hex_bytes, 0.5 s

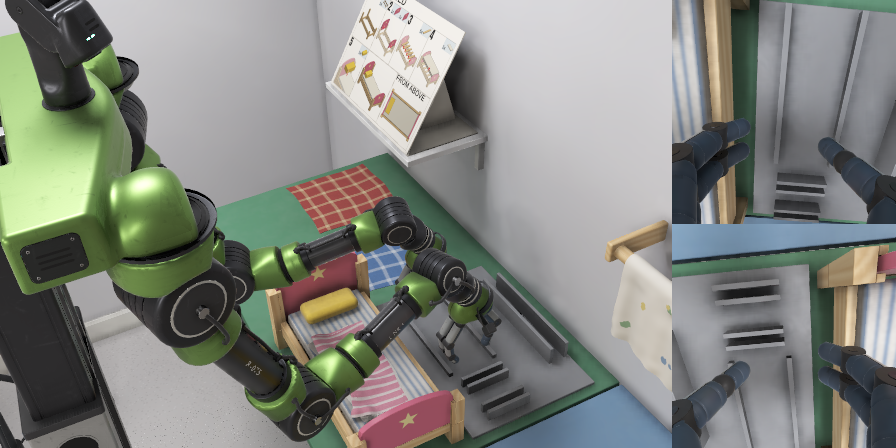R 173 1150 1069, -1 100 -1, -91 -1 -42, 59, tips 0 -39 145, 12 38 147, -12 37 147. L 102 1149 1227, -1 100 0, 91 1 41, 60, tips 0 39 145, 12 -38 147, -12 -38 147. Base. Camera 1292, -5 61 79, 100 8 0

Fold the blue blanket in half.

80677F8328008008008678008008008008008008008008007FF88383680080080085D800800800800800800800800800800800800
